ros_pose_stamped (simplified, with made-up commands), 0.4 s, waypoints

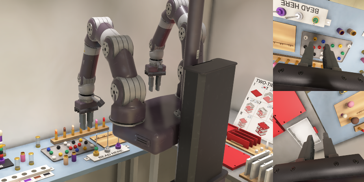R 386 -337 241, 0 0 -100, 41 91 0, 26. L 424 71 140, 0 0 -100, 10 100 0, 27. Base. Camera -883 1168 902, 64 -69 -33, -72 -69 5
right_pose: {position: {x: 0.3855, y: -0.3373, z: 0.2407}, orientation: {x: -0.210, y: -0.978, z: -0.001, w: 0.003}}
right_gripper: {position: 0.0257}
left_pose: {position: {x: 0.4236, y: 0.0714, z: 0.1398}, orientation: {x: -0.049, y: -0.999, z: 0.002, w: 0.002}}
left_gripper: {position: 0.0265}
base: {forward: 0.0000, left: 0.0000, turn_left: 0.000}

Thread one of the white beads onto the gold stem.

right_pose: {position: {x: 0.3855, y: -0.3376, z: 0.2406}, orientation: {x: -0.210, y: -0.978, z: -0.001, w: 0.003}}
left_pose: {position: {x: 0.5058, y: 0.0952, z: 0.1029}, orientation: {x: -0.030, y: -1.000, z: 0.001, w: 0.002}}
base: {forward: -0.0004, left: 0.0001, turn_left: 0.000}
